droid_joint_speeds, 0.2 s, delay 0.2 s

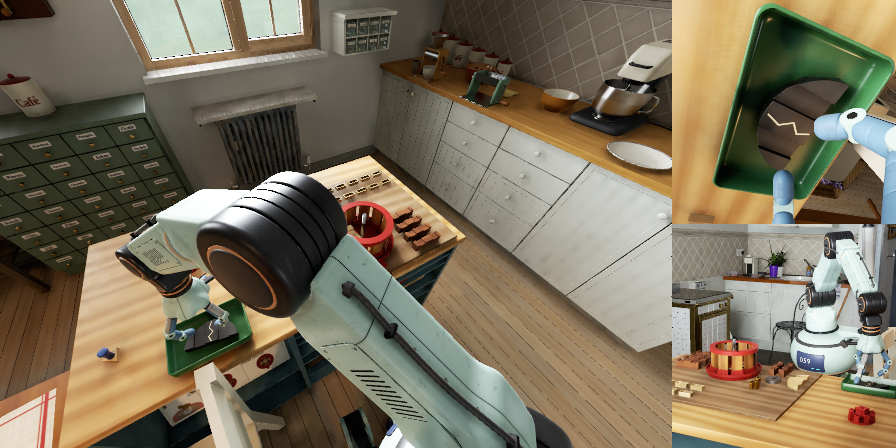R joints -44 40 81 -3 57 -136, 377 407 57, -10 0 -99, -99 -2 10, 110, tips 0 -119 120, 30 17 138, -30 17 138. Torso joints 237. Base. Camera 50 184 664, 64 -22 -73, -33 -94 0

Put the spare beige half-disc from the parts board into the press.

[0.02, 0.00, 0.00, 0.01, 0.00, 0.02, 0.30, 0.000, 0.101, 0.086, -0.002, -0.002, -0.033, 0.004, -0.002, -0.033, 0.000, 0.000, 0.000, 0.00]
